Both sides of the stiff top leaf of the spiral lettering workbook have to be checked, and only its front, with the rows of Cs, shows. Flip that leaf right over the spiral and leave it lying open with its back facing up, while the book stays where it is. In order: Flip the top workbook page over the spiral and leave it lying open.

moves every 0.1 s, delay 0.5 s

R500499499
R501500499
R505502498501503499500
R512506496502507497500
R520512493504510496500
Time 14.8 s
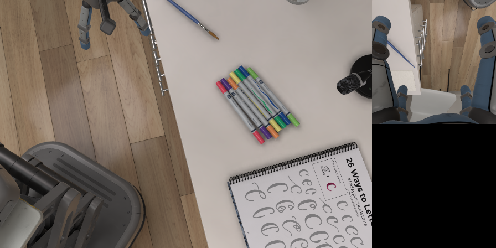C576 R468662345500600499414500551126t500427623i572500623m500572623r428500623e430572299

R528517491506514494500
R535520487507518492500
R540523483508522491500
R544525479510525490500
R547527473513527489500
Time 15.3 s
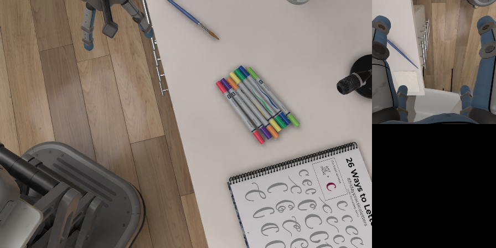C576 R471664344502600500417501555126t500427623i572500623m500572623r428500623e431573299

R548526468515529489500
R548525462517530489500
R546524458519531488500
R542522453521532488500
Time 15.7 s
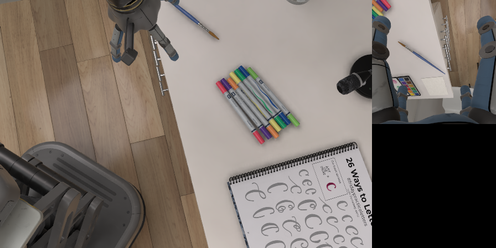C576 R485673340513599508434502575126t500427623i572500623m500572623r428500623e437576297

R535519450522531488500
R530515448525529489500
R523511447526528489500
R516507448527527489500
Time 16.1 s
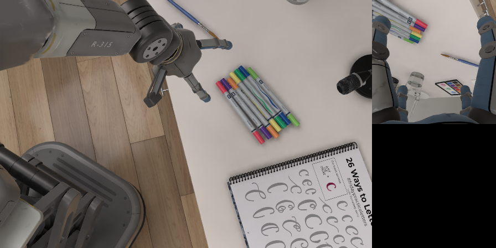C576 R506684327534592519470491595126t500427623i572500623m500572623r428500623e447582292

R509503451527524489500
R503500454527522490500
R498497456526520490500
R495494460525517491500
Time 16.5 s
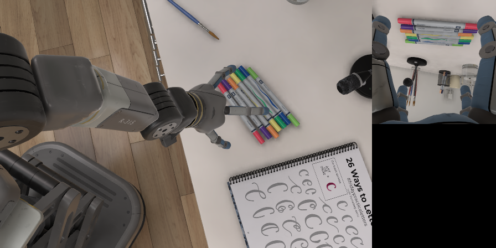C576 R522693307558577526510461592126t500427623i572500623m500572623r428500623e457589282

R493493464523515491500
R492493470520512492500
R491493475517510493500
R491493480514508494500
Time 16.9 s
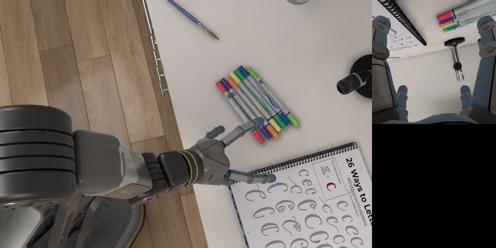C576 R528694284580553527532423555126t500427623i572500623m500572623r428500623e465599266

R493495485510506495500
R496496490506504497500
R498498496503502499500
R499498499
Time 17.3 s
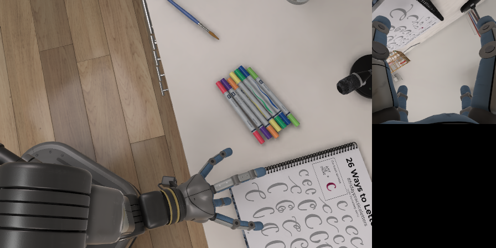C576 R525692271590537524531408524126t500427623i572500623m500572623r428500623e466604258

hold
hold
hold
hold
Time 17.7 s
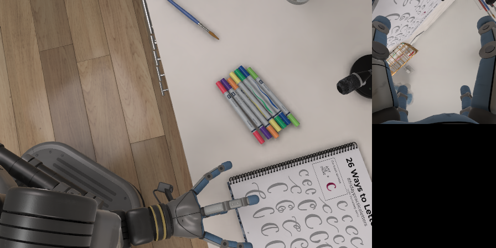C576 R523690264594527520526404506126t500427623i572500623m500572623r428500623e466606253

hold
R499498500
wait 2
R499499498
R498500492500500499500
R497500487
R498499491
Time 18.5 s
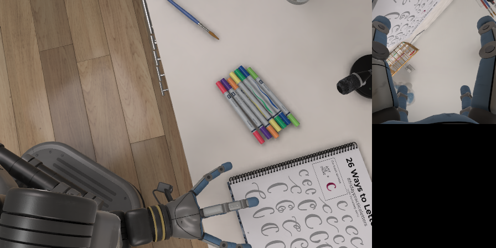C576 R523689264594526520526404505126t500427623i572500623m500572623r428500623e466606253

hold
R500499500
hold
R500500500
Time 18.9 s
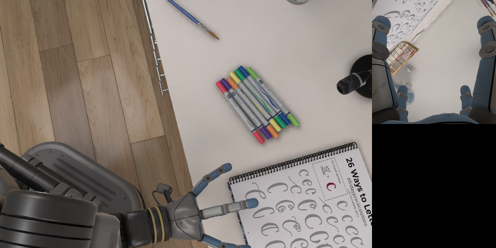C576 R522689263595526520525403505126t500427623i572500623m500572623r428500623e466607252

R506506501
R512513503
R513516504
R511514503
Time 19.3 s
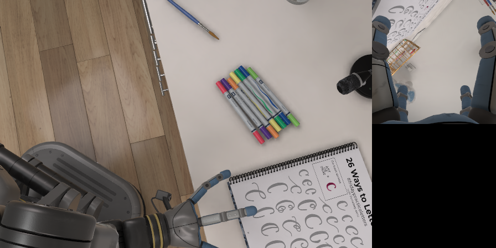C576 R522689260595526520525403505126t500427623i572500623m500572623r428500623e466607249

R508509502
R505504501
R504501501
R503499501
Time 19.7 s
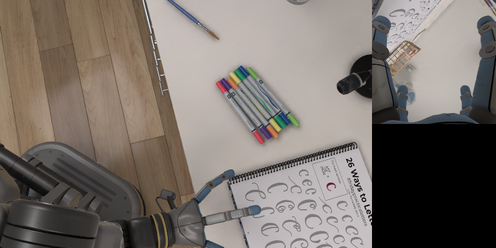C576 R525692261595526520525403505126t500427623i572500623m500572623r428500623e467610250

R503498501
hold
R502498500
R502497500
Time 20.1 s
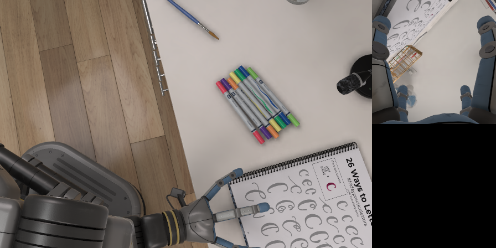C576 R529697262595525520525403505126t500427623i572500623m500572623r428500623e468615252

R502497500
R501497500
R501497500
R501497501
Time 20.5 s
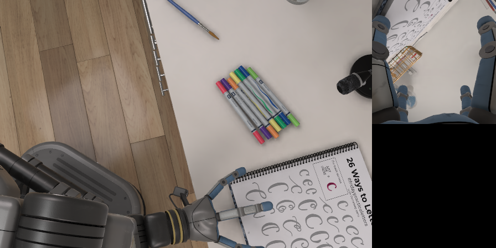C576 R530697263595526520525403505126t500427623i572500623m500572623r428500623e468615252

R502496501
R501496501500500499500t500502501
R498495502498500496500
R494494504496500492500
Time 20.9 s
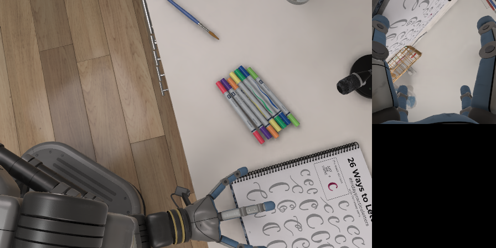C576 R531696263595526520525403505126t500426623i572500623m500572623r428500623e468614253

R493493506494500490500
R492493507493499489500t500503501
R491493508492498488500
R490493509491498487500
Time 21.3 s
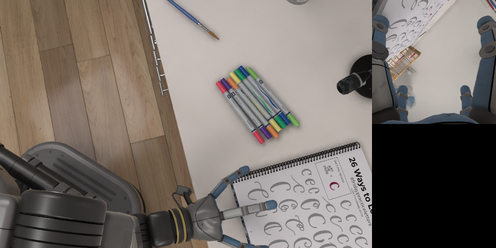C576 R531695263595525520525403506126t500426623i572500623m500572623r428500623e468613253

R491494510490497487500
R492495510490497489500
R495496507494498493500
hold
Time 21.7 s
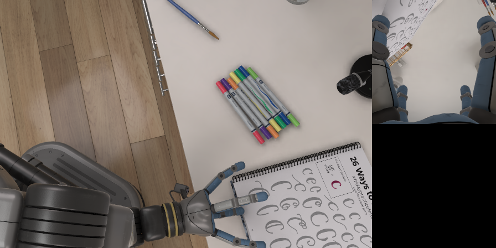C576 R529692265597515519512402514126t500427623i572500623m500572623r428500623e468616255

hold
Rt500501500
R499498501500499500500
R497497505495498497500
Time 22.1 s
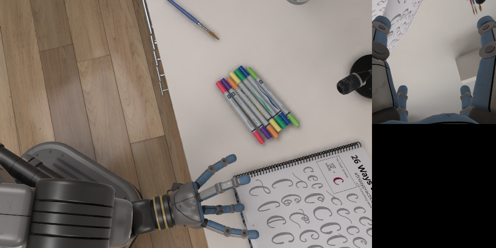C576 R525690270598500521494404529126t500428623i572500623m500572623r428500623e469622257

R495497510490498494500
R494497513487497493500
R494497515486497493500
R494498516485496493500
